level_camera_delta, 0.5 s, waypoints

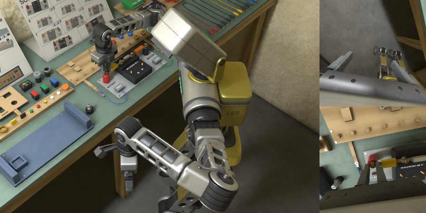R -183 1343 1330, 0 100 0, 64 0 77, 18. L -50 1164 718, 0 100 0, -5 0 100, 110. Base. Camera 2279, 3 76 64, 100 -4 0

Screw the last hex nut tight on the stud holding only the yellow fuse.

R500499500500368501500 L501500500500500500500 B499500500
